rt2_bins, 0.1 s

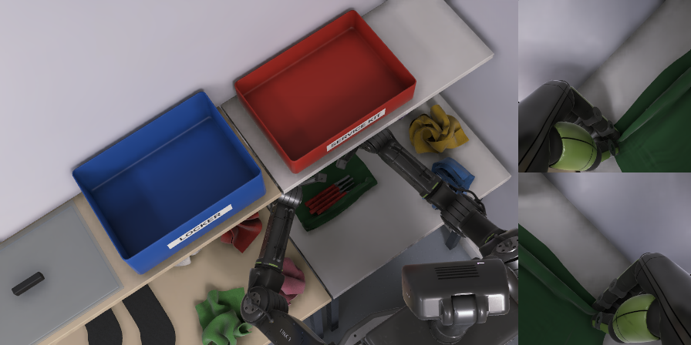R 615 -180 17, 0 0 -100, 98 18 0, 0, tips 14 40 125, 20 53 126, 4 52 126, -13 47 122, -28 49 109. L 613 25 17, -1 0 -100, -98 18 1, 0, tips 15 -39 125, 23 -51 126, 3 -47 125, -12 -47 122, -28 -49 109. Base. Camera -57 321 1932, 36 -13 -92, -55 -83 -10

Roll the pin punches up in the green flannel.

0 128 128 128 128 128 128 255 128 125 130 128 130 130 128 130 128 128 129 128 128 129 128 129 127 127 128 128 128 254 128 131 130 129 125 130 128 126 129 128 127 128 127 127 128 128 128 128
